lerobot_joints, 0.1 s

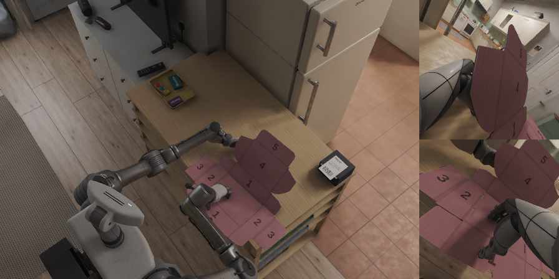R joints 44 16 -66 115 16 -104 79, 515 56 842, -8 -1 -100, 99 8 -8, 85, tips 10 1 134, 25 101 136, 5 104 134, -11 102 131. L joints 44 20 -9 53 101 -57 4, 781 90 875, -19 -96 -21, -98 19 0, 104, tips 9 10 133, 25 -112 135, 6 -113 135, -11 -113 131. Torso joints 712. Base. Camera 29 -564 2549, 33 44 -84, 78 -63 -2
{"right_j1.pos": 44.2, "right_j2.pos": 16.1, "right_j3.pos": -66.3, "right_j4.pos": 115.2, "right_j5.pos": 15.9, "right_j6.pos": -103.9, "right_j7.pos": 79.0, "right_grip.pos": 82, "right_thumb_x.pos": 10.5, "right_thumb_y.pos": 1.1, "right_thumb_z.pos": 134.1, "right_index_x.pos": 24.7, "right_index_y.pos": 101.2, "right_index_z.pos": 135.6, "right_middle_x.pos": 5.4, "right_middle_y.pos": 103.9, "right_middle_z.pos": 134.4, "right_ring_x.pos": -11.3, "right_ring_y.pos": 101.8, "right_ring_z.pos": 131.3, "left_j1.pos": 44.2, "left_j2.pos": 19.9, "left_j3.pos": -9.4, "left_j4.pos": 53.3, "left_j5.pos": 101.0, "left_j6.pos": -57.4, "left_j7.pos": 4.3, "left_grip.pos": 100, "left_thumb_x.pos": 8.8, "left_thumb_y.pos": 9.9, "left_thumb_z.pos": 132.7, "left_index_x.pos": 24.9, "left_index_y.pos": -112.4, "left_index_z.pos": 134.9, "left_middle_x.pos": 6.5, "left_middle_y.pos": -112.6, "left_middle_z.pos": 135.3, "left_ring_x.pos": -11.4, "left_ring_y.pos": -113.2, "left_ring_z.pos": 131.3, "t1.pos": 711.8, "forward.pos": 0.0, "left.pos": 0.0, "turn_left.pos": 0.0}

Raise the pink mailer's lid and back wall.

{"right_j1.pos": 43.8, "right_j2.pos": 15.6, "right_j3.pos": -65.3, "right_j4.pos": 113.1, "right_j5.pos": 19.5, "right_j6.pos": -103.0, "right_j7.pos": 77.8, "right_grip.pos": 83, "right_thumb_x.pos": 10.8, "right_thumb_y.pos": 0.9, "right_thumb_z.pos": 134.1, "right_index_x.pos": 24.9, "right_index_y.pos": 101.6, "right_index_z.pos": 135.9, "right_middle_x.pos": 8.5, "right_middle_y.pos": 102.9, "right_middle_z.pos": 136.6, "right_ring_x.pos": -11.4, "right_ring_y.pos": 101.7, "right_ring_z.pos": 131.3, "left_j1.pos": 44.7, "left_j2.pos": 20.7, "left_j3.pos": -10.8, "left_j4.pos": 54.6, "left_j5.pos": 100.2, "left_j6.pos": -59.1, "left_j7.pos": 5.4, "left_grip.pos": 100, "left_thumb_x.pos": 8.8, "left_thumb_y.pos": 9.9, "left_thumb_z.pos": 131.7, "left_index_x.pos": 24.9, "left_index_y.pos": -112.5, "left_index_z.pos": 134.8, "left_middle_x.pos": 6.5, "left_middle_y.pos": -112.6, "left_middle_z.pos": 135.3, "left_ring_x.pos": -11.4, "left_ring_y.pos": -113.2, "left_ring_z.pos": 131.3, "t1.pos": 710.7, "forward.pos": 0.1, "left.pos": 0.2, "turn_left.pos": 0.0}
